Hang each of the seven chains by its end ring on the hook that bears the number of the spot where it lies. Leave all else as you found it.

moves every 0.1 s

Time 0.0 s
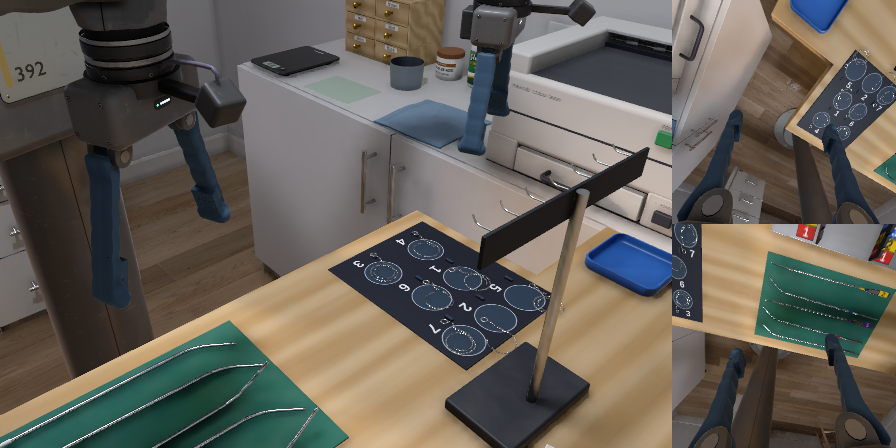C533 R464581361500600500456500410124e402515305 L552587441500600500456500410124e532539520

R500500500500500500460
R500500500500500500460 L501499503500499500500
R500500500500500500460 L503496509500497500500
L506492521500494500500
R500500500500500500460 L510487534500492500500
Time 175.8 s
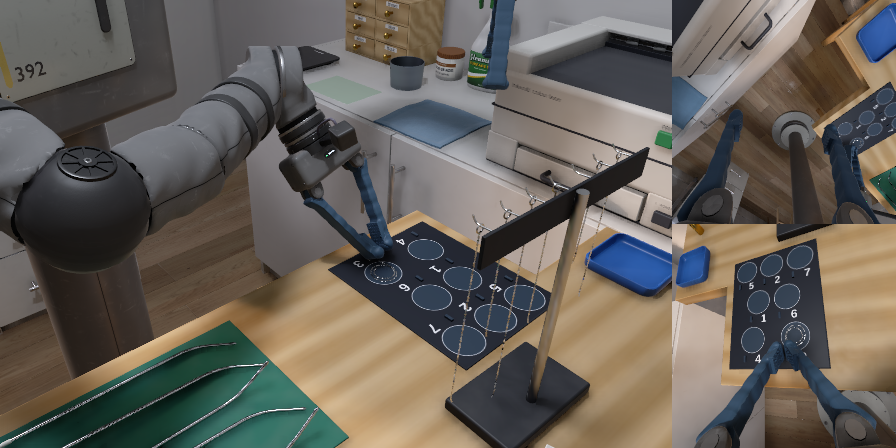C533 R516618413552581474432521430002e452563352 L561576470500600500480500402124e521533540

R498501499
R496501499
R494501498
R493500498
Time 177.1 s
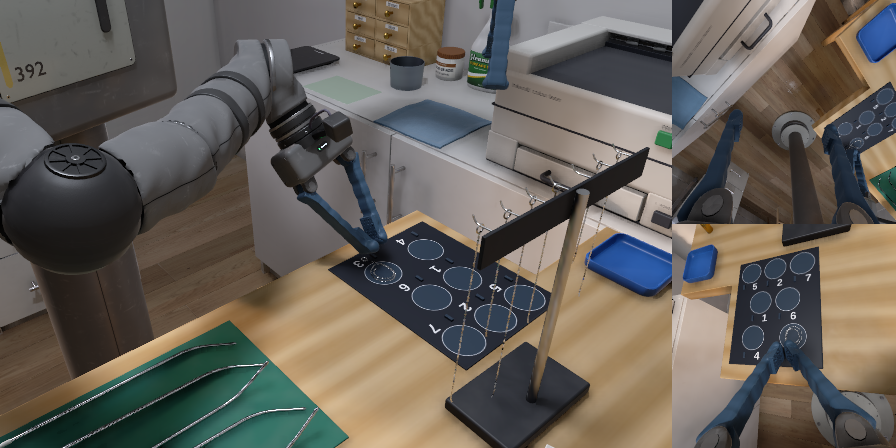C533 R514615412553581475437519425002e451562350 L561576470500600500480500402124e521533540

R499509500495492503500
R499511501495493503500
R499508500
R499504500
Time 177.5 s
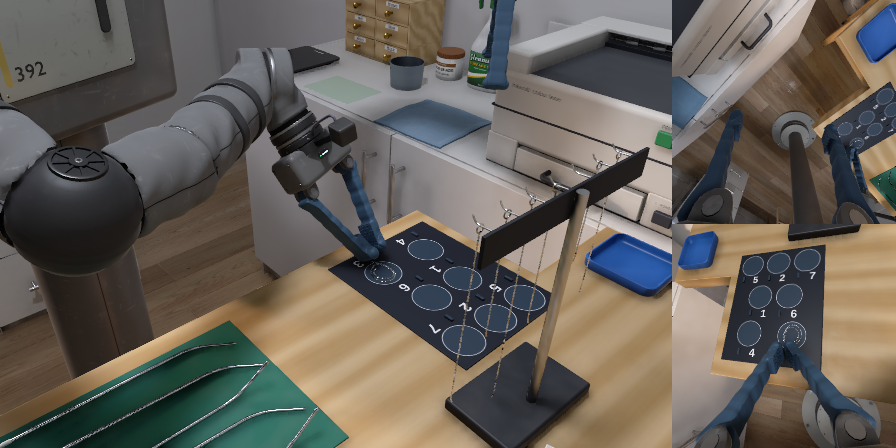C533 R514618412553581475442513420002e451562350 L561576470500600500480500402124e521533540

R498502498
R497502496498500502500
R496502495496500503500
R496502494494500504500
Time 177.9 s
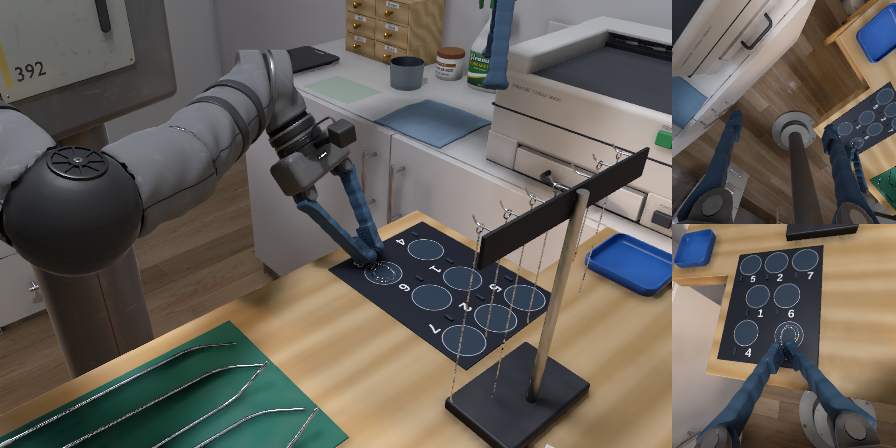C533 R513619411552581473442510419002e451562350 L561576470500600500480500402124e521533540

R496502495494500504500
R498502497496500503500
R499502498498500502500
hold
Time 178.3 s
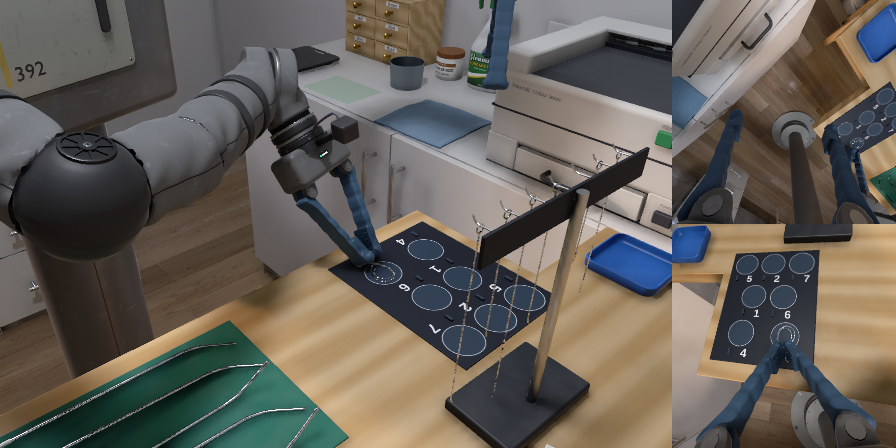C533 R512619410549581469442504419000e453560352 L561576470500600500480500402124e521533540

hold
hold
R499504499
R498506498
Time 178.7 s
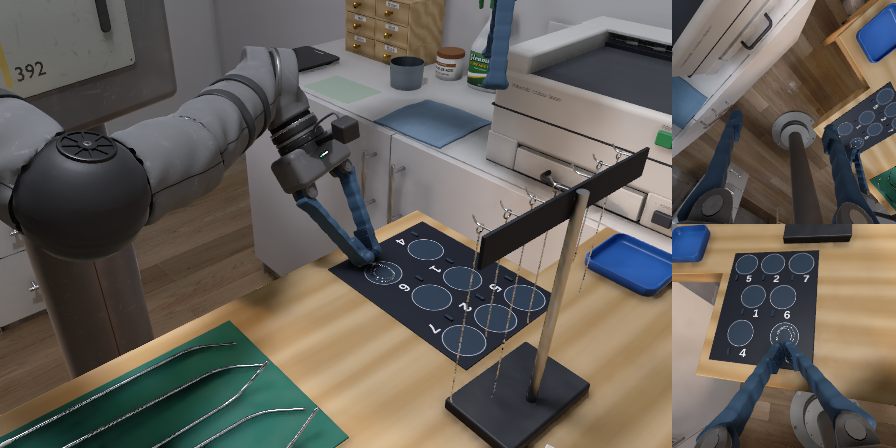C533 R512619410549581469442504419000e453560352 L561576470500600500480500402124e521533540

hold
R498506498
R499505498
hold
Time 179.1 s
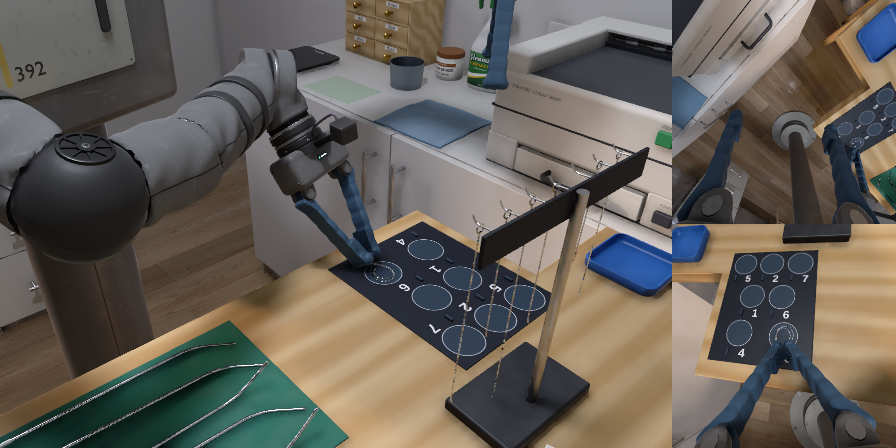C533 R512619410549581469442504419000e453560351 L561576470500600500480500402124e521533540

hold
R499498499
R499489498499500501500
R501477498496498501500
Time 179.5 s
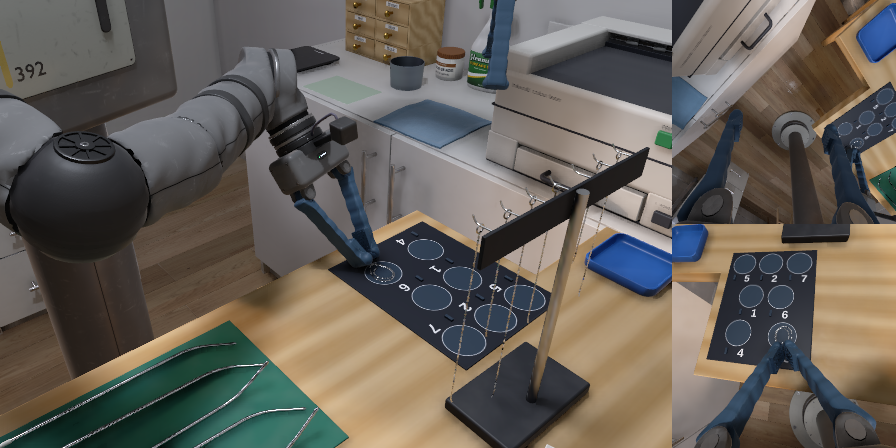C533 R512618409548582468442503419000e453559351 L561576470500600500480500402124e521533540

R502467498492496501500
R504463496487494502500
R505462493483493503500
R507462492480492504500e513462516
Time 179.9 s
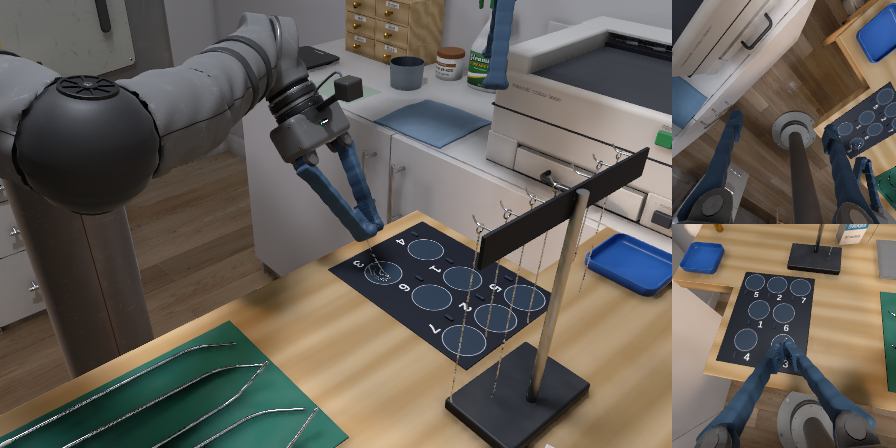C533 R513606408549578461447491416000e457548354 L561576470500600500480500402124e521533540

R508462490480492504500
R510463489480491504500
R512464487479491503500
R514466485479491503500
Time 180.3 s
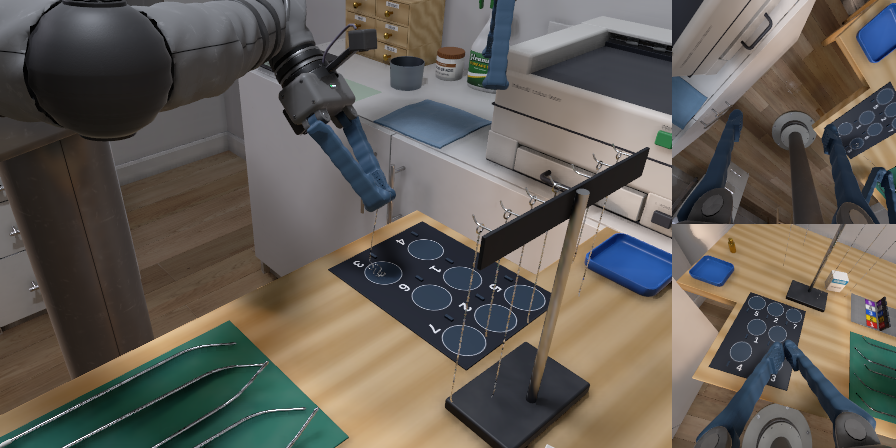C533 R516594405551570450456471415000e460535359 L561576470500600500480500402124e521533540

R515467484479492503500
R516468483480492503500e501469508
R517468482480491503500
R518470480480491503500
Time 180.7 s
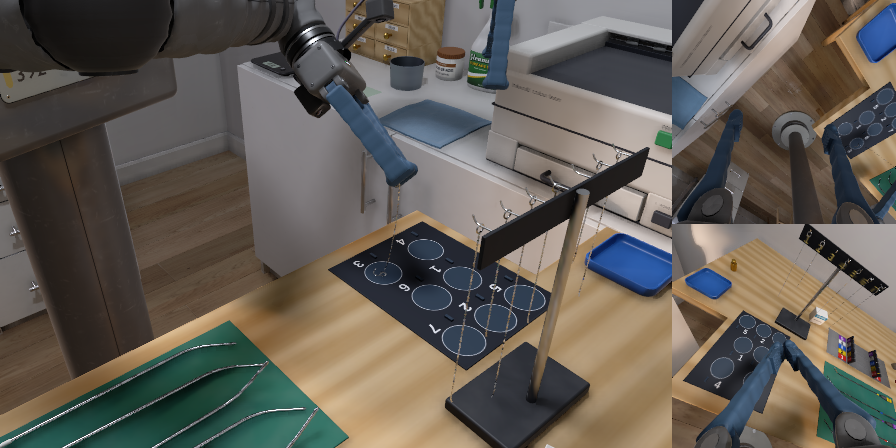C533 R522581398555556438467446422000e460525362 L561576470500600500480500402124e521533540

R519472479479491504500
R520474478479491503500
R521474478479491503500e497505491
R522476477480491503500
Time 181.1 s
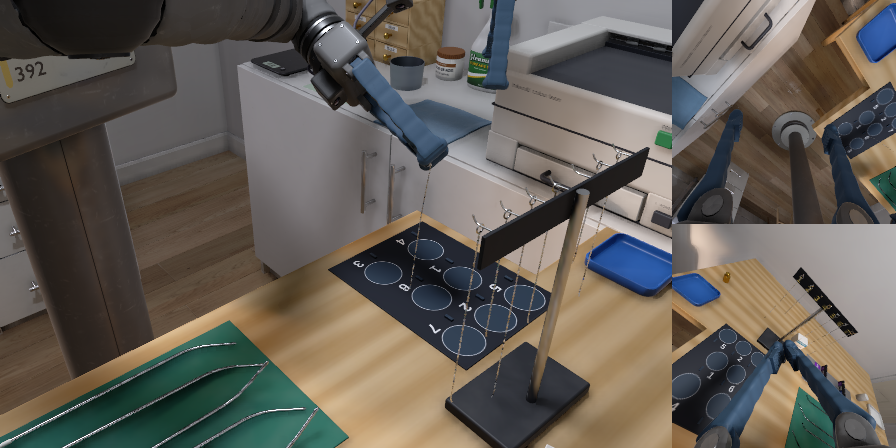C533 R529571391561542432478427435000e459523360 L561576470500600500480500402124e521533540

R522478477480491503500
R523479476480491503500
R523481475479491503500
R524482474479491503500
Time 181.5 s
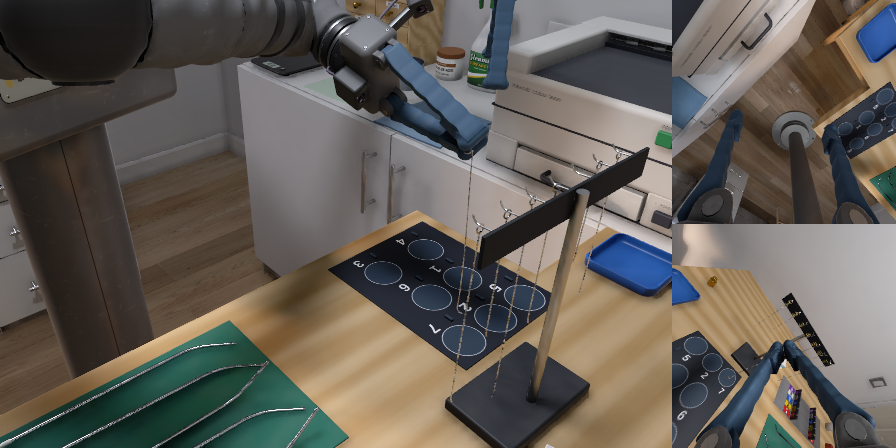C533 R537564382567527431488412453000e458526355 L561576470500600500480500402124e521533540

R524484474479491503500e493498484
R525486474480490503500e492492485
R525489473480490503500e492487487
R523492475480490503500e492482490
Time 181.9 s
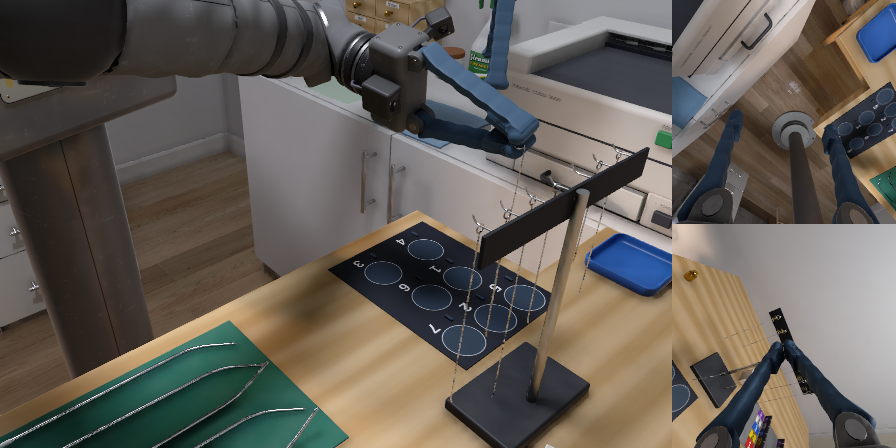C533 R546559373573513433495403476000e455524350 L561576470500600500480500402124e521533540

R520494478480491503500
R515497483483492503500
R510498489487494503500
R505500495492496502500
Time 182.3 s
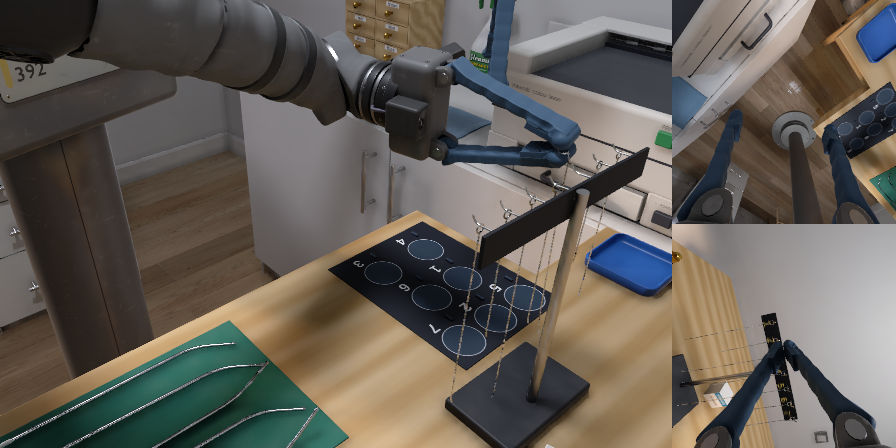C533 R552557367579501439499400497000e454519348 L561576470500600500480500402124e521533540

hold
hold
hold
hold
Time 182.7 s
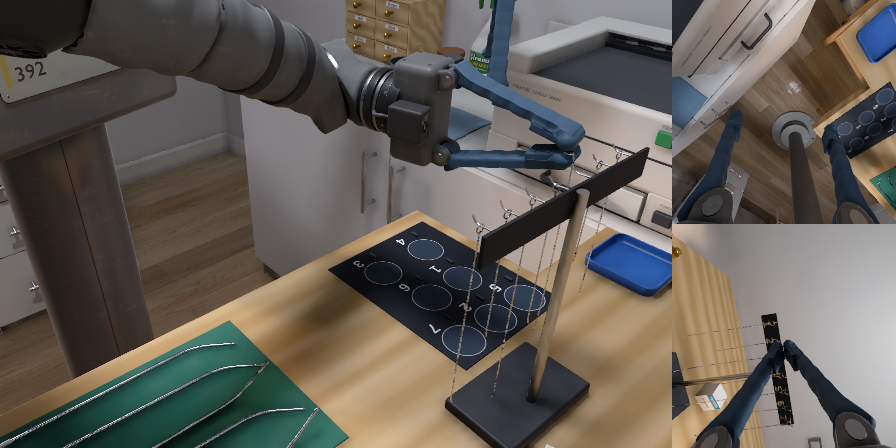C533 R553557366580500441500400501000e453518348 L561576470500600500480500402124e521533540

hold
hold
hold
hold
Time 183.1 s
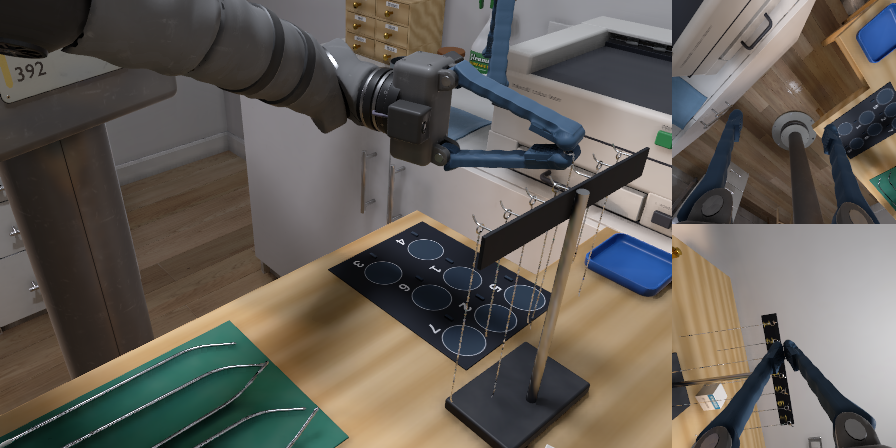C533 R553557366580500441500400501000e453518348 L561576470500600500480500402124e521533540

hold
hold
hold
hold
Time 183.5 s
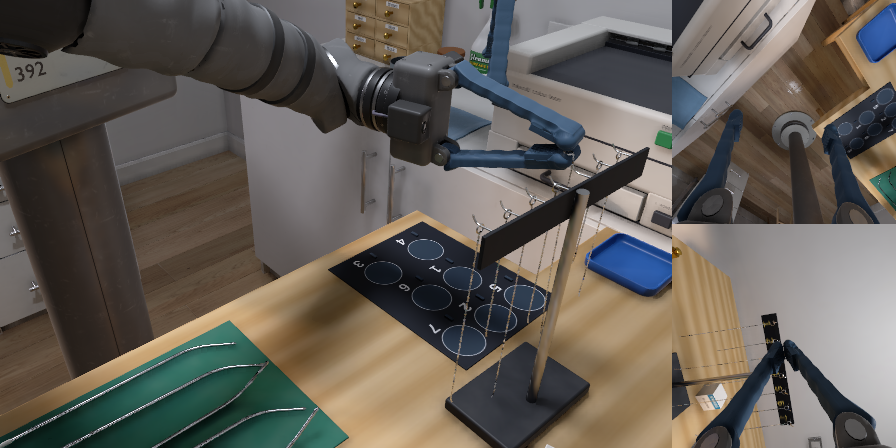C533 R553557366580500441500400501000e453518348 L561576470500600500480500402124e521533540

hold
hold
hold
hold
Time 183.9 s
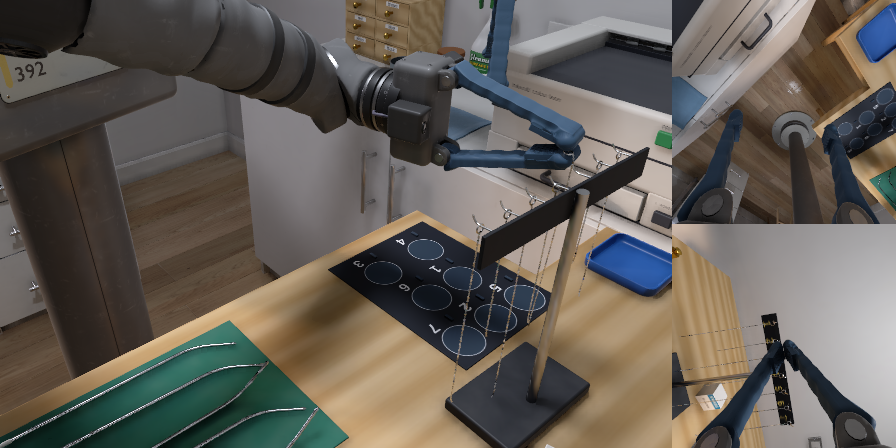C533 R553557366580500441500400501000e453518348 L561576470500600500480500402124e521533540

hold
hold
hold
hold
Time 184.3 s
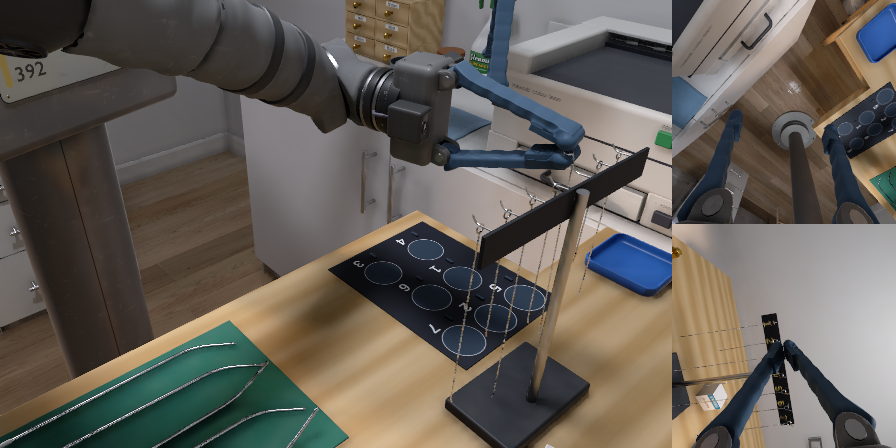C533 R553557366580500441500400501000e453518348 L561576470500600500480500402124e521533540

hold
hold
hold
hold
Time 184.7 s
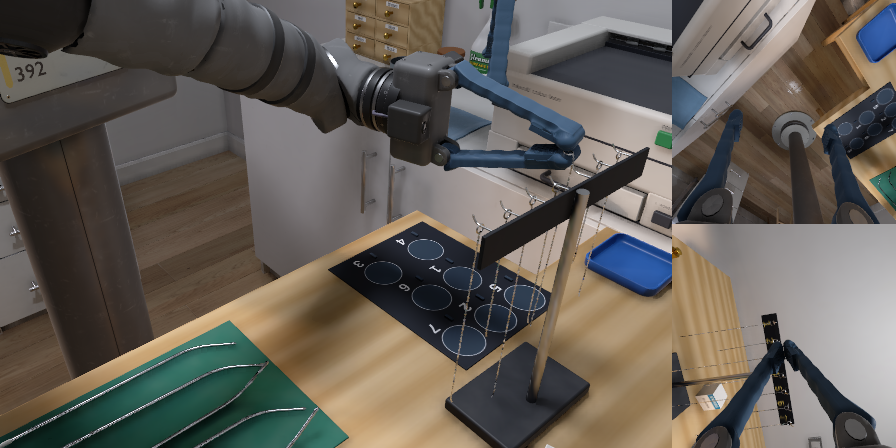C533 R553557366580500441500400501000e453518348 L561576470500600500480500402124e521533540

hold
hold
hold
hold
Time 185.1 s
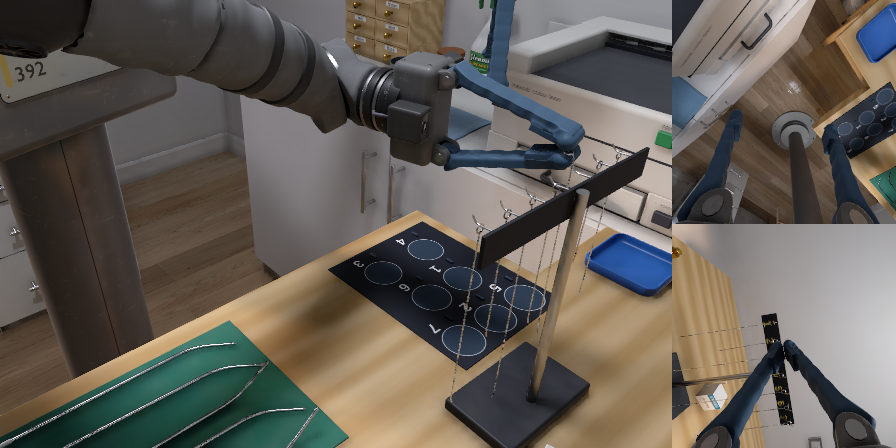C533 R553557366580500441500400501000e453518348 L561576470500600500480500402124e521533540

hold
hold
hold
hold
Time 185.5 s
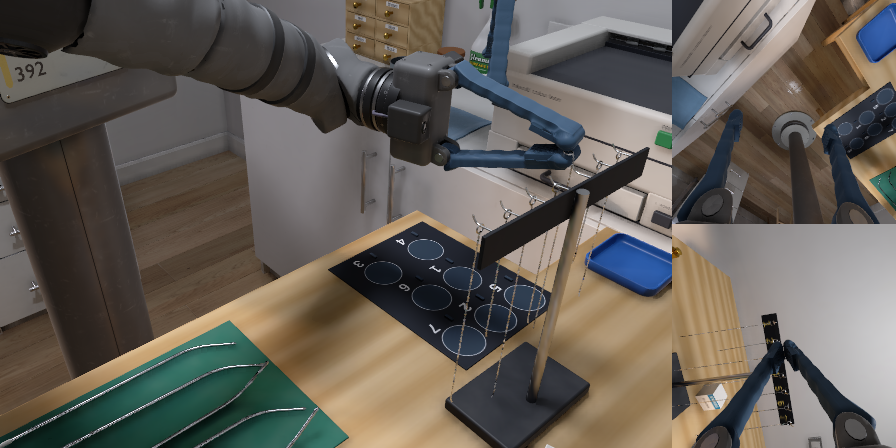C533 R553557366580500441500400501000e453518348 L561576470500600500480500402124e521533540

hold
hold
hold
hold
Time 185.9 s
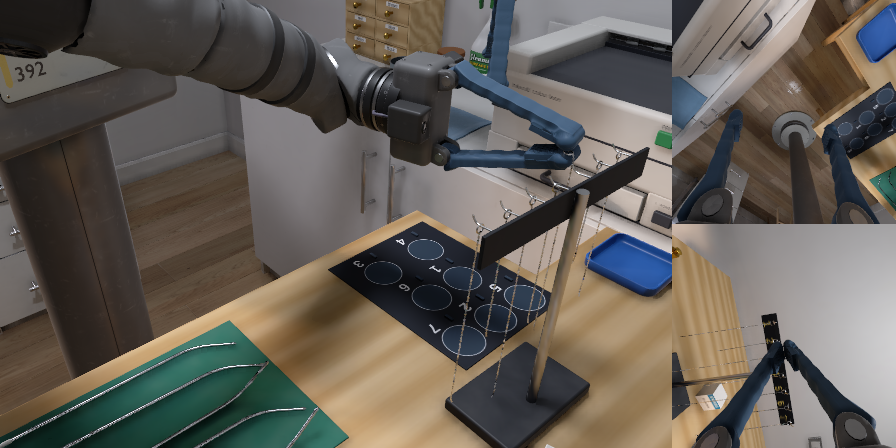C533 R553557366580500441500400501000e453518348 L561576470500600500480500402124e521533540

hold
hold
hold
hold
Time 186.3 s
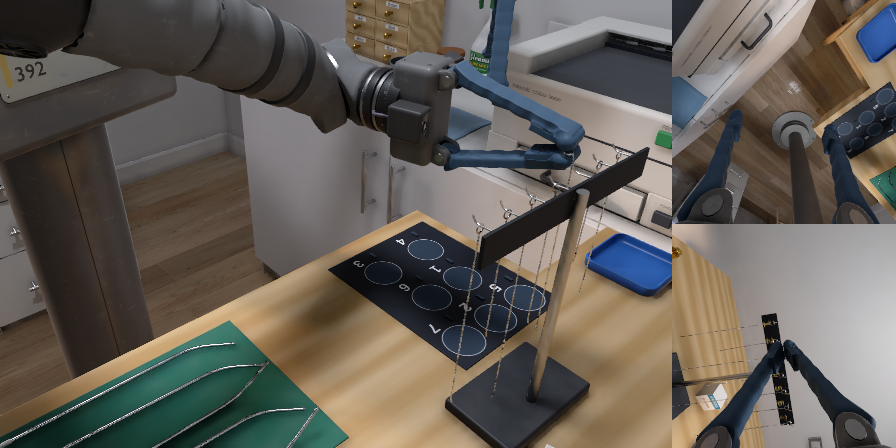C533 R553557366580500441500400501000e453518348 L561576470500600500480500402124e521533540

hold
hold
hold
hold
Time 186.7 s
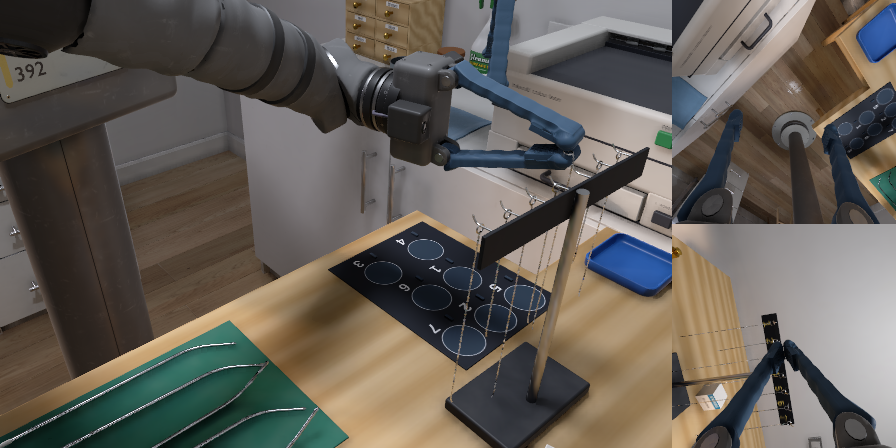C533 R553557366580500441500400501000e453518348 L561576470500600500480500402124e521533540

hold
hold
hold
hold
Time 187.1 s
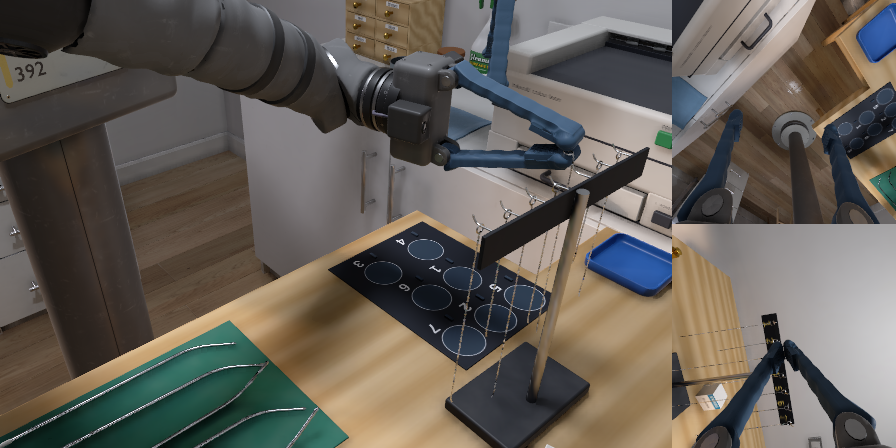C533 R553557366580500441500400501000e453518348 L561576470500600500480500402124e521533540

hold
R499501497
R498502494501500500500
R499502493
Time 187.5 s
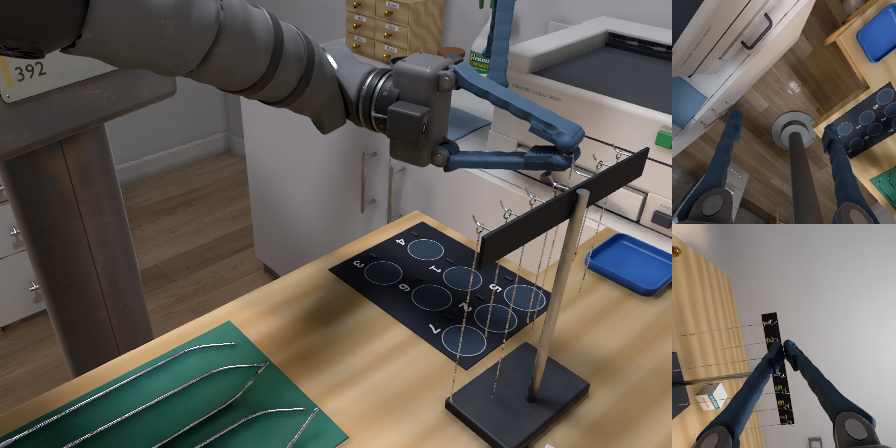C533 R553558366580500441500400500000e453518348 L561576470500600500480500402124e521533540

R500501495
R501501497
R501501498
R501502498
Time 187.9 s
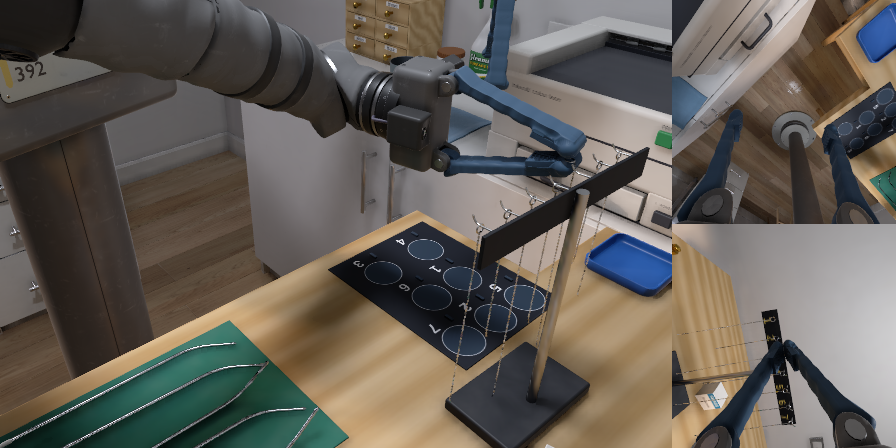C533 R553558364580500441500400500000e453518347 L561576470500600500480500402124e521533540

R501502498
R501503499
R501503499
hold
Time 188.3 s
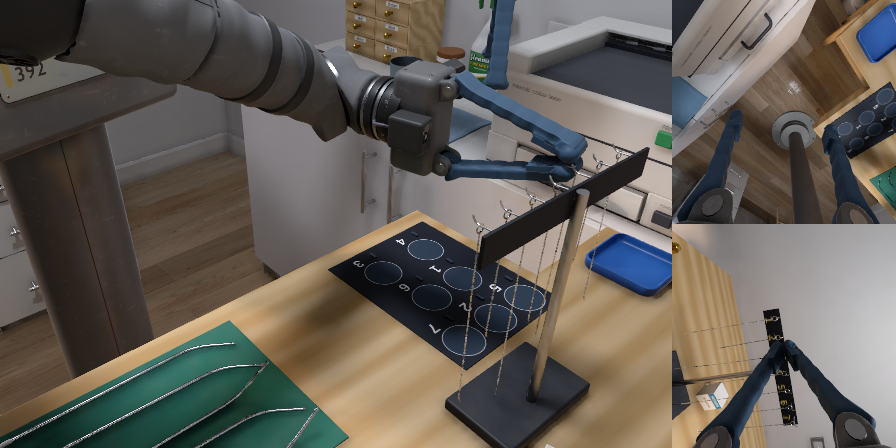C533 R553559364580500440500400500000e453519347 L561576470500600500480500402124e521533540

hold
hold
hold
hold
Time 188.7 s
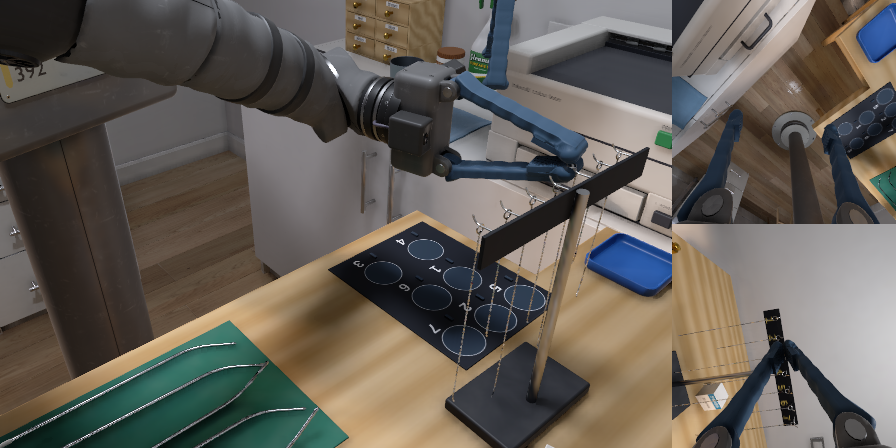C533 R553559364580500440500400500000e453519347 L561576470500600500480500402124e521533540

hold
hold
hold
hold
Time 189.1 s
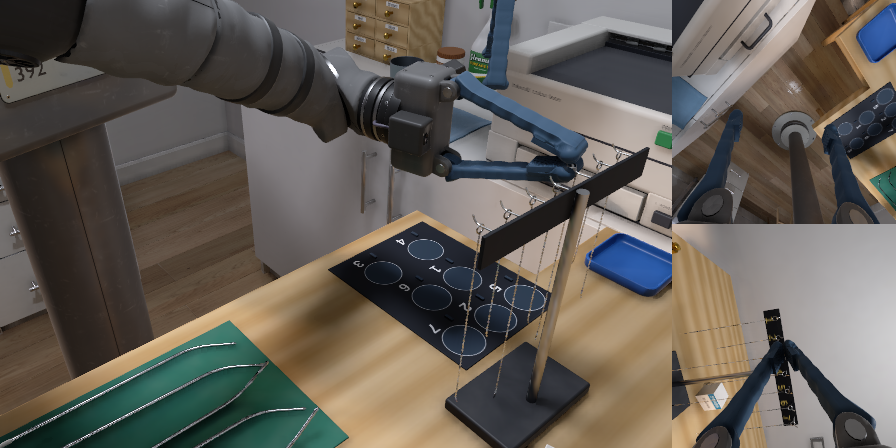C533 R553559364580500440500400500000e453519347 L561576470500600500480500402124e521533540

hold
hold
hold
hold
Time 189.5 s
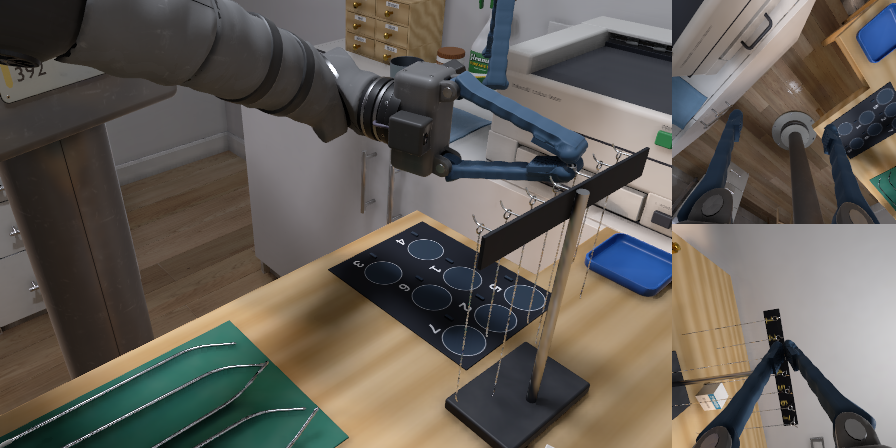C533 R553559364580500440500400500000e453519347 L561576470500600500480500402124e521533540

hold
hold
hold
hold
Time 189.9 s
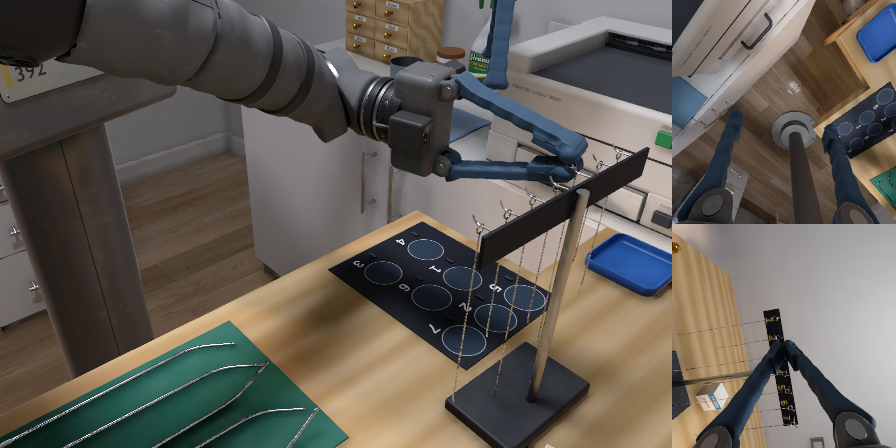C533 R553559364580500440500400500000e453519347 L561576470500600500480500402124e521533540

hold
hold
hold
hold
